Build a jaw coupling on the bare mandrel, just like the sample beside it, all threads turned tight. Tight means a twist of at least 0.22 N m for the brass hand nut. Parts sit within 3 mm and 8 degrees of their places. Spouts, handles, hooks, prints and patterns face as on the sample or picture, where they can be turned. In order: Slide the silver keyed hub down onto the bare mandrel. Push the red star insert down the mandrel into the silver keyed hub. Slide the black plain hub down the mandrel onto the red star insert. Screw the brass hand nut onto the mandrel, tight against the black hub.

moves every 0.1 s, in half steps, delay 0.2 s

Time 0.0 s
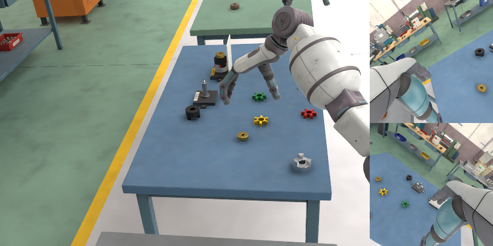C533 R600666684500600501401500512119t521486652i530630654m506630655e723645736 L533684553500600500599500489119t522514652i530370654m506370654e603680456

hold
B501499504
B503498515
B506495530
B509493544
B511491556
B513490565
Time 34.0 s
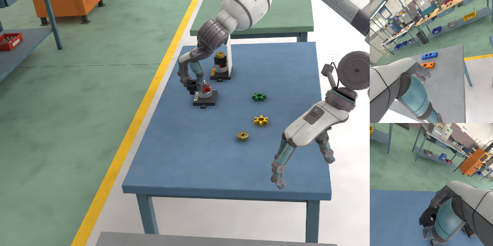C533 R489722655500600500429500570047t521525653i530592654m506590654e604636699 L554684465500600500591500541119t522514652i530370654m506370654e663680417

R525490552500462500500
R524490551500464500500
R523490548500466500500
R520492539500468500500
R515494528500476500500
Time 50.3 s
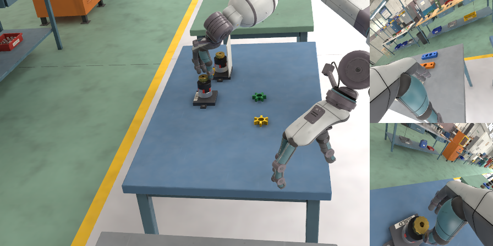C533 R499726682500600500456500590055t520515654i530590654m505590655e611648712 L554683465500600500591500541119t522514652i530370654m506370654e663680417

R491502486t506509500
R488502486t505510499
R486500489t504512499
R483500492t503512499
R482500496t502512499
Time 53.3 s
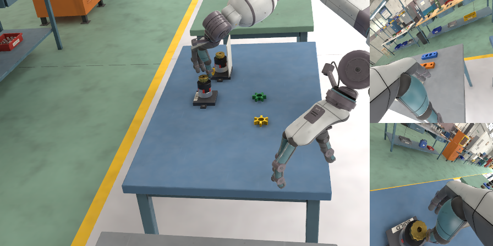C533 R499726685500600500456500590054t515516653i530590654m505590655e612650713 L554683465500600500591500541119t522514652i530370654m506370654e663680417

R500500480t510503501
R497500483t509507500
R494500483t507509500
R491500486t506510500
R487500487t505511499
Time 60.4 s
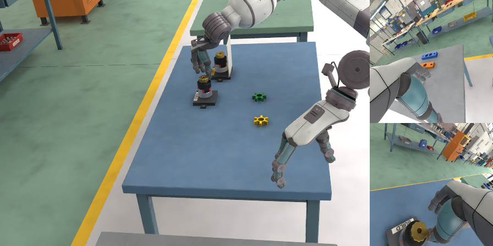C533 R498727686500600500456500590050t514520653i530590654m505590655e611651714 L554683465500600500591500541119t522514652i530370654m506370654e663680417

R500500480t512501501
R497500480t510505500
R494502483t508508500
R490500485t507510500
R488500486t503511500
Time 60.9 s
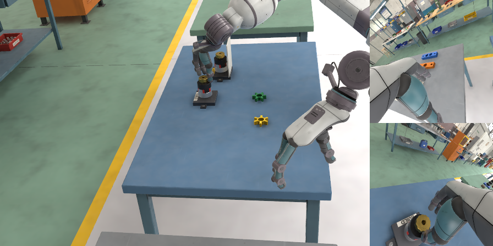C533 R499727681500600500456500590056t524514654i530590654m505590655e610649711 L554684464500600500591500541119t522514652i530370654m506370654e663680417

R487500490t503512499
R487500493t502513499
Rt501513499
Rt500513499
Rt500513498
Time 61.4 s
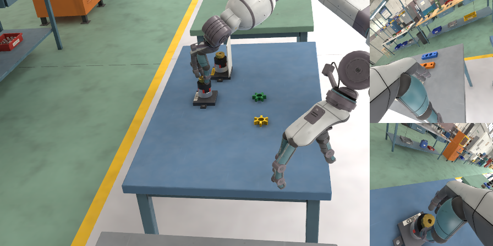C533 R497727677501600500456500590050t525520654i530590654m505590655e607647709 L554684464500600500591500541119t522514652i530370654m506370654e663680417

Rt499513498
R499502501t497505499i500497500m501496500
R503500494500498500500t497503499i500494500m501493500
R506500491500496500500i500491500m500490499
R508500489t498501500i500489500m500489500
R505500489500500500500i500495500m500495500
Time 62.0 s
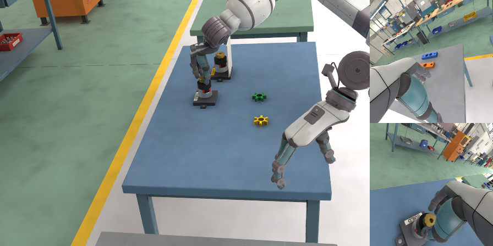C533 R497727676500600500456500590042t523523653i530586655m506585655e607647709 L554684465500600500591500541119t522514652i530370654m506370654e663680417

Ri500499500m500495500
R501500496t500507499i500494498m500499499
R501500496499502499500t501519496i499486496m500495497
R501500496499508499500t502529493i499479494m501491496
R501500496500522500500t503529492i499476492m501490496e481492482
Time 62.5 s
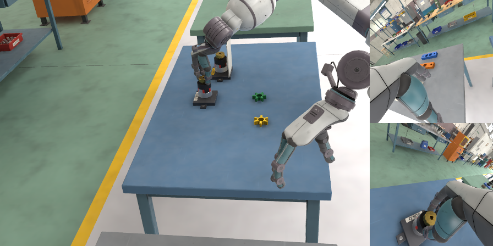C533 R498727675500600500456500590034t522527653i530583655m506579655e607646708 L554684465500600500591500540119t522514652i530370654m506370654e663680417

R501498496500534500500t503529491i499474491m501487495
R501498496500538500500
R501500496500538497500
R501498496500538497500t505529491
R503500497499538499500
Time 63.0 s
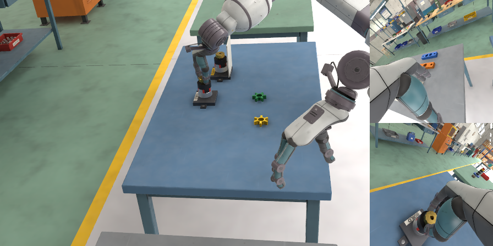C533 R498727675500600500479500598029t520531652i530582655m506579654e601643701 L554684465500600500591500541119t522514652i530370654m506370654e663680417

R503500497500540500500
R501500496499540499500
R501500496500540497500
R501500496500538497500
R501500496499540499500
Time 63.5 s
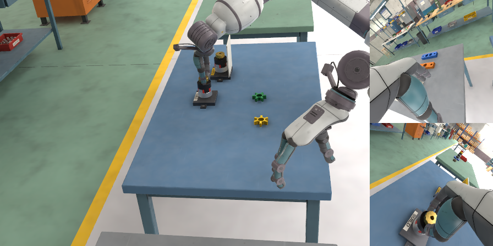C533 R498727675500600500514500599029t519531652i530581655m506579654e594640692 L554684465500600500591500541119t522514652i530370654m506370654e663680417

R501500496499540499500t509529491e477508478
R503500497499540499500
R501500496500532500500
R501500496500518500500
hold
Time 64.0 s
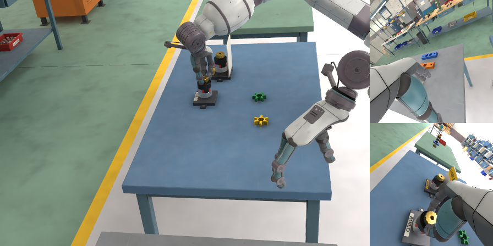C533 R498727675500600500546500589029t519531652i530580655m506579654e588642687 L554684465500600500591500541119t522514652i530370654m506370654e663680417

hold
R501498496499502499500
R501498496499510499500
R501498496499524499500t509530491i499476492
R501498496499536499500e481490465
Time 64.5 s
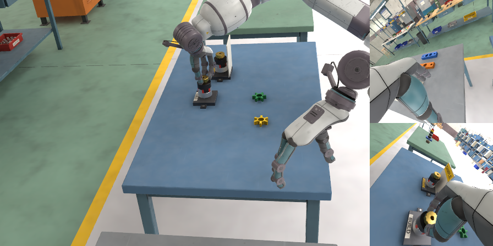C533 R498727675500600500550500587029t519531653i530580655m506579654e587642686 L554684465500600500591500541119t522514652i530370654m506370654e663680417

R500498494499540499500
R501498493500534500500
R501498493500520500500
Rt513531491i498478492m500486495
hold
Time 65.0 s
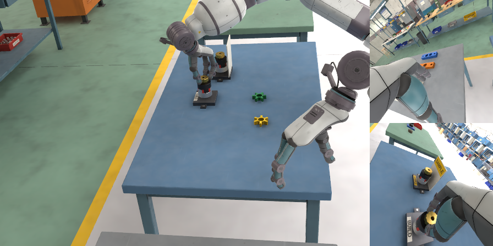C533 R498727676500600500571500571029t517530652i531579655m506580655e584641680 L554684465500600500591500541119t522514652i530370654m506370654e663680417

hold
Rt508517496i498488496m500492497
Rt500501500i500499500m500499500
Rt500499500i500501500m501500500
R503496494t500499500m501501500
R501488496t500499500
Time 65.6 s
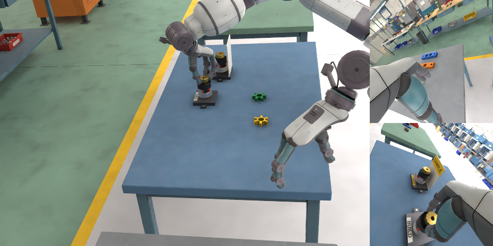C533 R498727675500600500572500570032t517529653i532581655m506581655e583641680 L554684465500600500591500541119t522514652i530370654m506370654e663680417

R500476497i499499499m500501499
R500456497t500496500i499502499m500504499
R503436494t502494500i499508499m500510499
R511422486t503492500i499512499m500511500
R522418477t503491500i499512500m500511500
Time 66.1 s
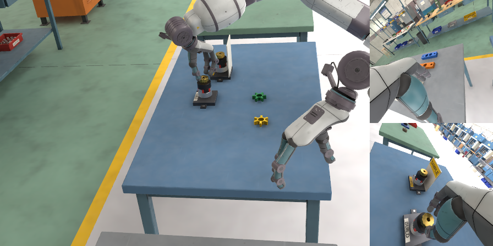C533 R498719674500600500572500569040t517526653i531585655m506586654e585638679 L554684465500600500591500541119t522514652i530370654m506370654e663680417

R526424473t503490500i499510500m500510500
R526436473t502489500i499510500m500511500
R518458478t501491500i500509500m500510500
R510476487t500495500i500506500m500506500
R504490496t500499500
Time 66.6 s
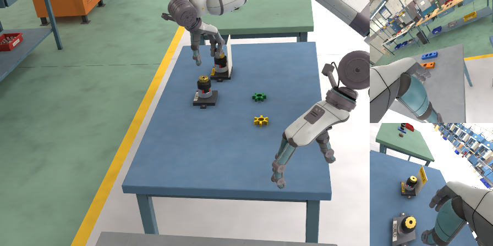C533 R504701668499600500572500569072t521511653i530603654m506603654e591629679 L554683465500600500591500541119t522514652i530370654m506370654e663680417

hold
R500500500
hold
hold
hold
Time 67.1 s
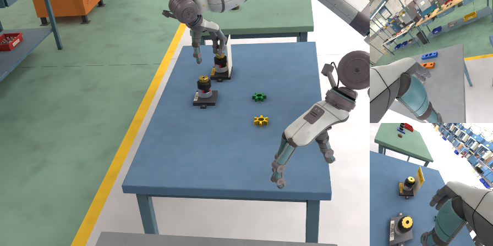C533 R505700667500600500573500569075t521510653i530606654m506606654e592629678 L554684465500600500591500541119t522514652i530370654m506370654e663680417

hold
hold
hold
hold
hold
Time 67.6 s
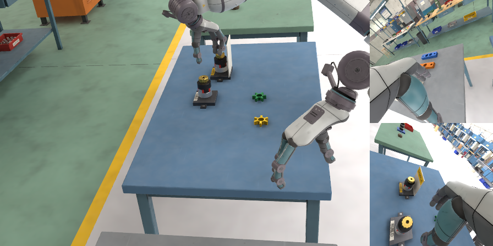C533 R505700667500600500573500569075t521510653i530606654m506606654e592629678 L554684465500600500591500541119t522514652i530370654m506370654e663680417

done
